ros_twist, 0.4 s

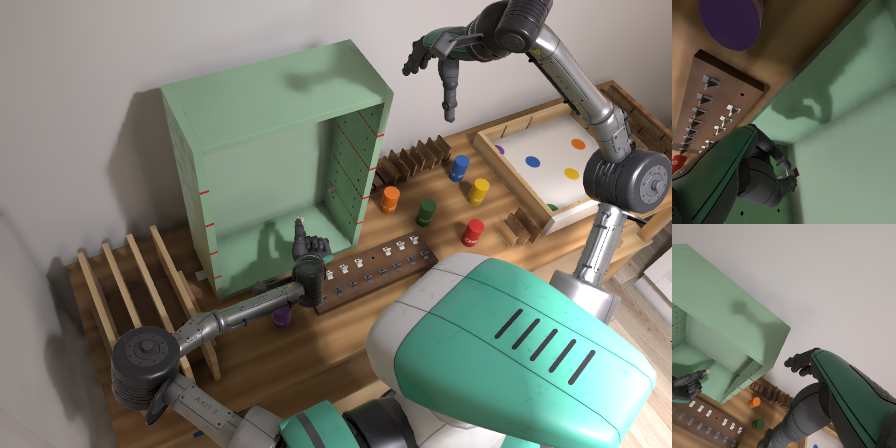R 467 -169 558, 0 0 -100, 100 0 0, 96, tips 15 -12 123, 21 106 124, 4 106 125, -13 107 122, -28 104 102. L 565 -10 132, 95 -30 4, 6 30 95, 2, tips 16 -34 124, 16 -57 126, 7 -44 68, -10 -41 61, -21 -40 55. Base. Camera -32 327 1126, 47 -34 -81, -46 -88 10

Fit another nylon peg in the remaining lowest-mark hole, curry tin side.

right_twist: {linear: {x: 0.000, y: 0.000, z: 0.000}, angular: {x: 0.00, y: 0.00, z: 0.00}}
right_gripper: {position: 0.096}
right_thumb: {thumb_x: 0.000, thumb_y: 0.000, thumb_z: 0.000}
right_index: {index_x: 0.000, index_y: 0.000, index_z: 0.000}
right_middle: {middle_x: 0.000, middle_y: 0.000, middle_z: 0.000}
right_ring: {ring_x: 0.000, ring_y: 0.000, ring_z: 0.000}
right_little: {little_x: 0.000, little_y: 0.000, little_z: 0.000}
left_twist: {linear: {x: 0.021, y: -0.008, z: 0.004}, angular: {x: 0.37, y: -0.49, z: -0.35}}
left_gripper: {position: 0.000}
left_thumb: {thumb_x: 0.000, thumb_y: 0.000, thumb_z: 0.000}
left_index: {index_x: 0.000, index_y: 0.000, index_z: 0.000}
left_middle: {middle_x: 0.000, middle_y: 0.000, middle_z: 0.000}
left_ring: {ring_x: 0.000, ring_y: 0.000, ring_z: 0.000}
left_little: {little_x: 0.000, little_y: 0.000, little_z: 0.000}
cmd_vel: {linear: {x: 0.000, y: 0.000}, angular: {z: 0.000}}
